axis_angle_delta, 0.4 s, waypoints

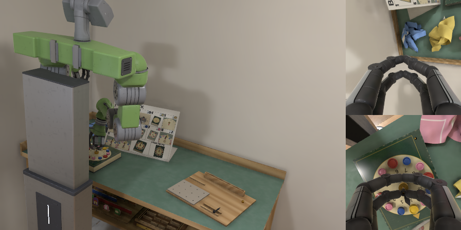R 337 191 874, -24 11 -96, 45 90 0, 0, tips 18 -7 129, 18 3 129, -18 11 130, -18 -12 130. L 530 426 1189, 52 1 -85, -84 17 -51, 0, tips 19 4 146, 18 -5 145, -18 -5 146, -18 4 146. Base. Camera -1028 -926 1816, 84 40 -37, 46 -88 9

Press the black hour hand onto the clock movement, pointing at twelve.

right position: 0.0 0.0 -1.0; thumb: 0.0 1.0 -0.7; index: 0.0 -1.5 -1.1; middle: 0.0 -1.7 -1.1; ring: 0.0 1.6 -1.0
left position: 0.0 0.0 0.0; thumb: 0.0 -3.0 -2.0; index: 0.0 3.9 -2.9; middle: 0.0 3.9 -3.0; ring: 0.0 -3.9 -3.0
base: 0.0 0.0 0.0
